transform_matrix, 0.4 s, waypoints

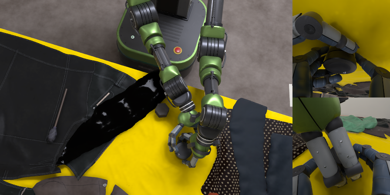R 820 313 38, 96 15 -23, 19 -97 15, 65, tips 0 -41 145, 12 34 146, -12 48 147. L 824 311 19, 11 -37 -92, 91 42 -6, 52, tips 0 35 145, 12 -34 146, -12 -34 147. Camera 1182 262 1398, -35 -10 -93, -31 95 1
right matrix: 0.204 0.187 0.961 0.820 0.192 -0.970 0.148 0.313 0.960 0.154 -0.234 0.038; gripper: 0.065; thumb: 0.000 -0.041 0.145; index: 0.012 0.034 0.146; middle: -0.012 0.048 0.147
left matrix: -0.406 0.907 0.110 0.824 0.832 0.417 -0.367 0.311 -0.379 -0.058 -0.924 0.019; gripper: 0.052; thumb: 0.000 0.035 0.145; index: 0.012 -0.034 0.146; middle: -0.012 -0.034 0.147

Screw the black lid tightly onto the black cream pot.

right matrix: 0.095 0.596 0.798 0.817 0.252 -0.790 0.559 0.311 0.963 0.148 -0.226 0.041; gripper: 0.067; thumb: 0.000 -0.040 0.145; index: 0.012 0.037 0.147; middle: -0.012 0.045 0.146
left matrix: -0.406 0.907 0.110 0.823 0.832 0.417 -0.366 0.311 -0.378 -0.057 -0.924 0.017; gripper: 0.038; thumb: 0.000 0.013 0.139; index: 0.012 -0.016 0.142; middle: -0.012 -0.015 0.142
